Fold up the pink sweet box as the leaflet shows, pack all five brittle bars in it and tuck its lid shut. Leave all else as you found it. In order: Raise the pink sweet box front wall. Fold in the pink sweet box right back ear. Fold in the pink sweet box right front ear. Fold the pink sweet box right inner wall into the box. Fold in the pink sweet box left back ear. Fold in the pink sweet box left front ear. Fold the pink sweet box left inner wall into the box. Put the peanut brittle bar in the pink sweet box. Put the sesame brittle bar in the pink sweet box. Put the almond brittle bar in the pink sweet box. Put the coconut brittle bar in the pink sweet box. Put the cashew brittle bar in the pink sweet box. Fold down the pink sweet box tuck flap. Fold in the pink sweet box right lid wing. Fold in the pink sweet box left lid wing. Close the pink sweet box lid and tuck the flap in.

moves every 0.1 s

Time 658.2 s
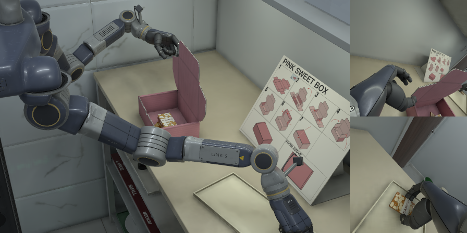C532 R579740480500600500560500420041t515517624i524574626m507574625r491540560l479539554e487696523 L499700674529542414405500468036t515479624i523428625m506428625r490460567l478461559e404707663

R499488500i499495499r499500497l500501498
R498475501e504491507
R493467510500496500500
R486465521500492500500r500501499l500501499
R480466529500489500500
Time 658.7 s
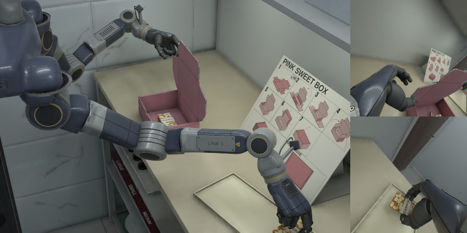C532 R576728484500600500565500424041t515517624i523574625m507574625r490540558l478540552e486695529 L499700674529542414405500468036t515479624i523428625m506428625r490460567l478461559e404707663

R477469535500487500500
R473481539500485500500r500501499l500501499
R470492542500485501500
R468498543501485501500e472517521
R468498544501485501500r500502499e472516519
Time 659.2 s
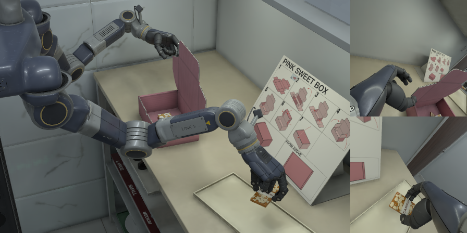C532 R562719506501600500583499444041t515517624i523574625m507574625r490541556l478542551e473703541 L499700674529542414405500468036t515479624i523428625m506428625r490460567l478461559e404706663

R468498544500485501500e472516515
R468498544500485501500e472515511
R468498543501485501500e472513508
R468499543501485501500e473512506
R468499543500485500500e474512505
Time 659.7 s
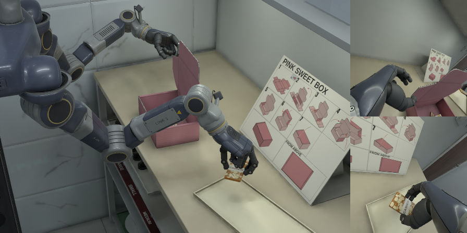C532 R544718531500600500595500469041t515517624i523574625m507574625r490543556l478542551e457712547 L499700674529542414405500468036t515479624i523428625m506428625r490460567l478461559e404706663

R468498543500485500500e475510504
R469498543501485501500
R469498543501485501500
R468499543500485501500
R468498543500485501500
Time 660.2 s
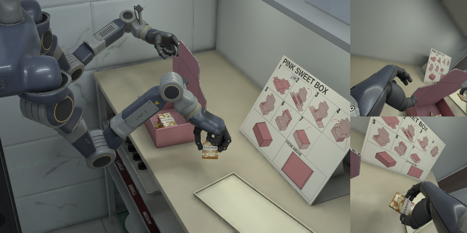C532 R527717555500600500600500497041t515517624i523574625m507574625r490543556l478542551e444717548 L499700674529542414405500468036t515479624i523428625m506428625r490460567l478461559e404706663

R468498543501485501500
R469498542501485500500
R469498542500485500500
R469497543500486500500e487499506
R473498545500490501500e488496510
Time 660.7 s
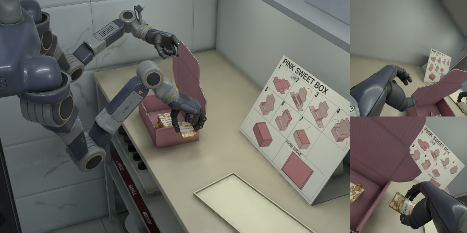C532 R510716579500600500597500525041t515517624i523574625m507574625r490543556l478542551e435719548 L499700674529542414405500468036t515479624i523428625m506428625r490460567l478461559e404706663

R477499547500495501500e491493513
R481499549501498500500e493491515
R483499550501499500500
R483500549
R483505546
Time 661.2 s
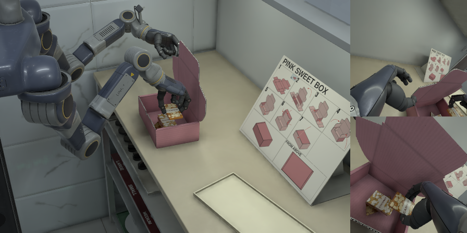C532 R500716607500600500595501530041t515517624i523574625m507574625r490543556l478542551e432714556 L499700674529542414405500468036t515479624i523428625m506428625r490460567l478461559e404706663

R488522534
R492537521
R496536508
R499525500
R500513498
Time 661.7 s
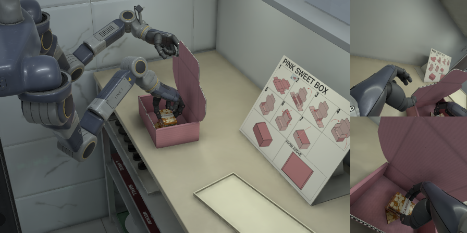C532 R496731618500600500595500530041t515517624i523574625m507574625r490543556l478542551e429716554 L499700674529542414405500468036t515479624i523428625m506428625r490460567l478461559e404706663

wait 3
Rt501509499i500496499m499496499
Rt500503500i500499500m500499500
Rt500499500i500501500m500501500
Rt500498500i500502500m500502500
Rt500497500i500503500m500503500
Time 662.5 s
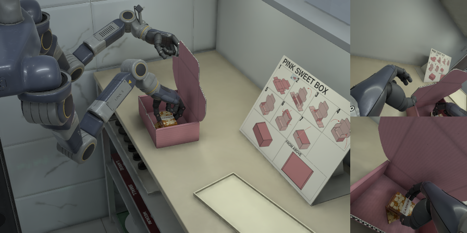C532 R496732618500600500595500530045t514515624i524576625m506576625r490543556l478542551e429716553 L499700674529542414405500468036t515479624i523428625m506428625r490460567l478461559e404706663

Rt500497500i500504500m500504500
Rt500498500r500499502l500499501
Rm500502500r500498504l500498504
R499497499t501500500r500497505l501497504
R499484499r500499506l501499505
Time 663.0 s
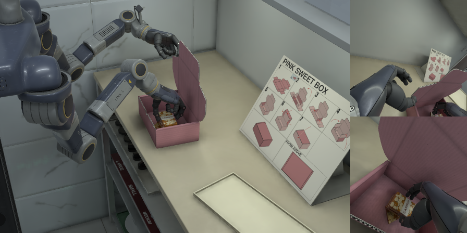C532 R496731618500600500595500530051t515513624i524579625m507580625r490540560l478539555e429716553 L499700674529542414405500468036t515479624i523428625m506428625r490460567l478461559e404706663

R499469499500500499500
R496457497501500496500t500501500r500500504l500500503e499489515
R492451495502500493500
R488448493503500491500l500500502
R488447492503500490500r500500501
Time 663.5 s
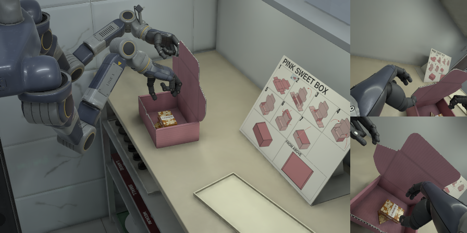C532 R493706616511599504595488530050t515514624i524579625m507580625r490540565l478539559e429712559 L499700674529542414405500468036t515479624i523428625m506428625r490460567l478461559e404707663

R493448493503500489500
R499451493503500489500
R508452494503500490500
R516453495503500491500
R521455495503500491500e511480516
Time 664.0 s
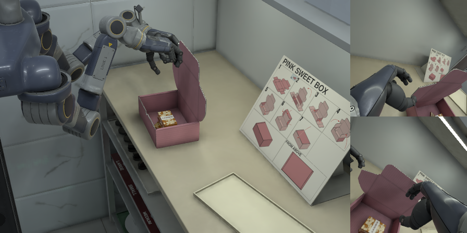C532 R497679614530595509591469529050t515514624i524579625m507580625r490540566l478539559e432704566 L499700674529542414405500468036t515479624i523428625m506428625r490460567l478461559e404706663

R524460497503500492500
R533477504502500495500
R541494510
R529502508
hold
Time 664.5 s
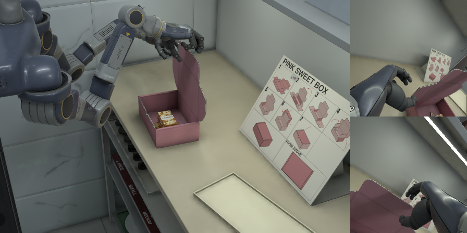C532 R514671617535593511589463528050t515514624i524579625m507580625r490540566l478539559e440696571 L499700674529542414405500468036t515479624i523428625m506428625r490460567l478461559e404706663

hold
hold
hold
R505503500t500504500i500496500m500496500
R509505500t500505500i500495500m500495500
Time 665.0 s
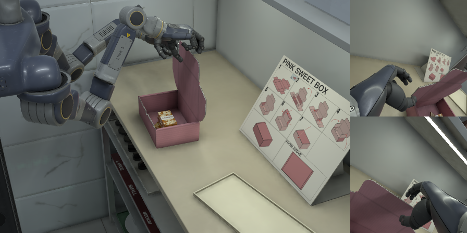C532 R515672617535593511589463528046t515516624i524577625m506577625r490540566l478539559e440697571 L499700674529542414405500468036t515479624i523428625m506428625r490460567l478461559e404706663

R506505499t500505500i500495500m500495500
R502505499500499499500t500504500i500495500m500495500
R500505499t500504500i500495500m500495500
R500504498t500504500i500495500m500495500
R500503499t500504500i500495500m500495500
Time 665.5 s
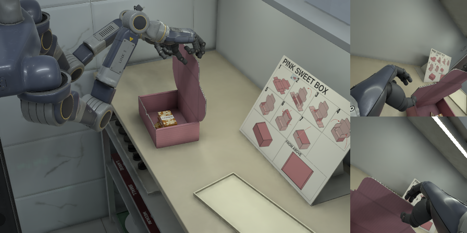C532 R516675617536593511588462529032t515522625i524569625m506569625r490540566l478539559e441698569 L499700674529542414405500468036t515479624i523428625m506428625r490460567l478461559e404706663

R500503499t500505500i500495500m500495500
R500503499t500505500i500495500m500495500
R500502499t500505500i500495500m500495500
R500501499t500505500i500495500m500495500
R500501498t500505500i500495500m500495500
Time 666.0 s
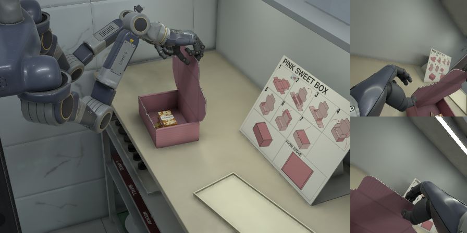C532 R517677618536593511588462529016t515530625i524561625m506561625r490540566l478539559e441699569 L499700674529542414405500468036t515479624i523428625m506428625r490460567l478461559e404706663

R500501498t500505500i500495500m500495500
R501500499t500505500i500495500m500495500
R501500499t500505500i500494500m500494500
R500500499t500505500i500494500m500494500
Rt500505500i500495500m500495500
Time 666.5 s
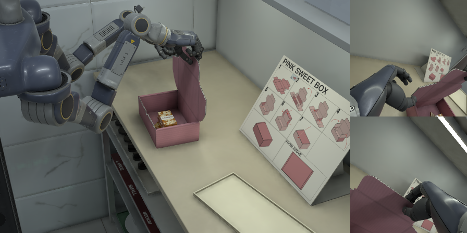C532 R517677618536593512588462529002t515536625i524554626m507553626r490540566l478539559e441699569 L499700674529542414405500468036t515479624i523428625m506428625r490460567l478461559e404706663

R500500499t500502499i500498499m500499499
R499500498t502518493i497491496m499492495r500500499l501500499
R497501498t504534482i495483491m498485490r500500497l501500497
R496501497t506543473i494478488m498479486
R495501497501500499500t506541474r500500497l501500497
